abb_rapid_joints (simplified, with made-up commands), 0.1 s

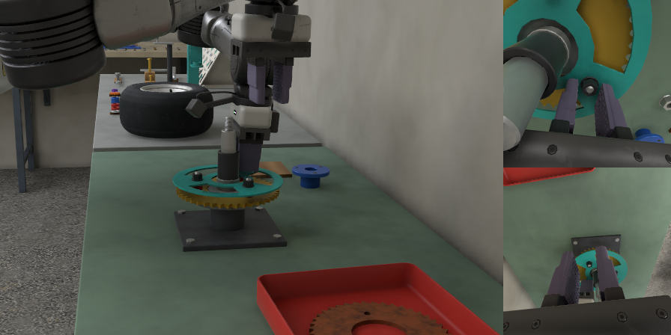R joints 83 58 -71 105 90 -104 -58, 504 -334 271, 0 0 -100, -97 -23 0, 23. L joints 83 3 -97 81 89 -82 -93, 490 -90 110, -7 -1 -100, -15 99 0, 23. Torso joints 371. Base. Camera 419 -1238 418, 7 96 -27, 100 -6 3
T_ROB_R: MoveAbsJ [83.4,58.4,-70.5,104.7,89.9,-104.4,-57.9], v10, fine, tool0;
T_ROB_R: g_MoveTo 22.5;
T_ROB_L: MoveAbsJ [83.3,2.8,-97.0,81.4,88.5,-82.0,-92.7], v10, fine, tool0;
T_ROB_L: g_MoveTo 23.0;
Set_torso [371.2];
Set_base [0.0,0.0,0.0];

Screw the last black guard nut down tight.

T_ROB_L: MoveAbsJ [83.4,4.4,-97.1,83.5,88.1,-80.4,-70.2], v100, fine, tool0;
Set_base [0.0,0.2,0.0];
